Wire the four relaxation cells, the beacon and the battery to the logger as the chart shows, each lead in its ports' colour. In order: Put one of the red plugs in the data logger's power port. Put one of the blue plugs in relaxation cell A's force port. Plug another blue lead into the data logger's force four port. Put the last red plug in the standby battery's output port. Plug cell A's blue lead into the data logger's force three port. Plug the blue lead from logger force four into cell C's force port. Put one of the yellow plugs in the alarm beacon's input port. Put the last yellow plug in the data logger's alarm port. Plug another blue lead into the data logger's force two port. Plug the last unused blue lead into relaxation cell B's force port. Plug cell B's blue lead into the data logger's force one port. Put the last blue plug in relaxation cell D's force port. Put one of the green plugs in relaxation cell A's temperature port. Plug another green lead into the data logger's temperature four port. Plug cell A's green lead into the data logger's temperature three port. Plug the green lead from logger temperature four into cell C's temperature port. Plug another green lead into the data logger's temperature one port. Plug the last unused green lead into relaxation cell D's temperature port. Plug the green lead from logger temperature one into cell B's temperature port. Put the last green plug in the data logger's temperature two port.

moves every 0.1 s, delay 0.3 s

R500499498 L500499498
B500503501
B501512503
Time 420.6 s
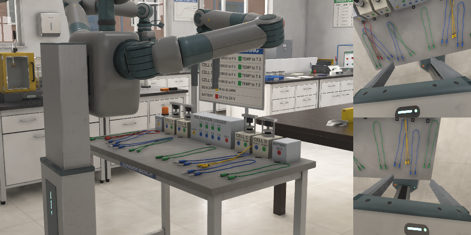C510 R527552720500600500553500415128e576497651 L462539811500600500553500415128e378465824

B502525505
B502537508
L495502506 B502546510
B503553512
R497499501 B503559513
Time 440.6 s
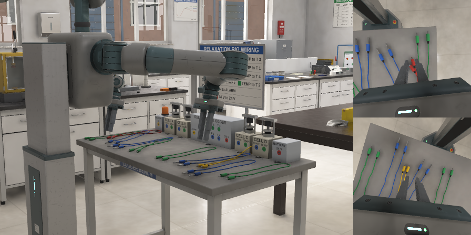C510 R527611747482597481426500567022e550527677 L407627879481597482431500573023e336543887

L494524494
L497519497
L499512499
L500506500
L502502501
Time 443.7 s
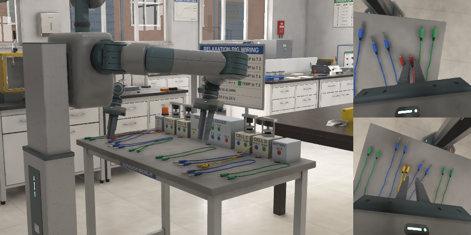C510 R527611747482597481426500567022e550527677 L408637882484597480420500560012e338548886

hold
L500495499
L502491498500501499500
L507484494500504499500
L513480490500509500500
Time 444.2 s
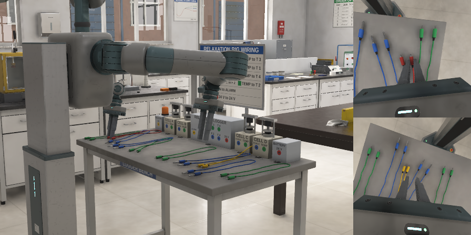C510 R527611747482597481426500567022e550527677 L408637882484597479420500560011e338548886

L524477482500516500500
L535476476500523501500
L547477468500532501500
L557478462500540500500
L567481456500549500500e590518504
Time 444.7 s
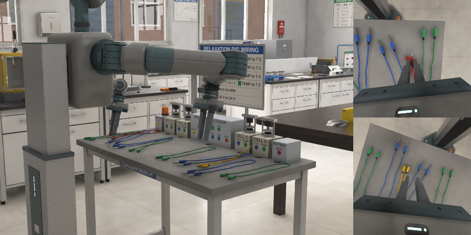C510 R527611747482597481426500567022e550527677 L412631879483597481426500567011e340548887

L574482452500555500500e602513499
L579485449500560500500e612494497
L581487448500562500500e618473492
L582490448500563500500e615468484
L581492449500563500500e606475474
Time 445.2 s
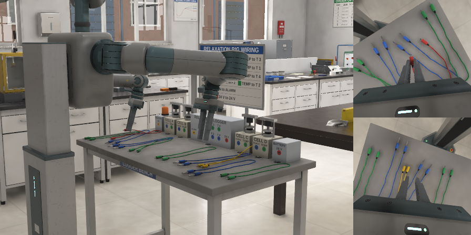C510 R527611747482597481426500567022e550527677 L438623863475597495481500598011e369554890

L582494449500563499500
L582496450500564499500
L583498451500564499500
L584499451500564499500
L585501452500564499500
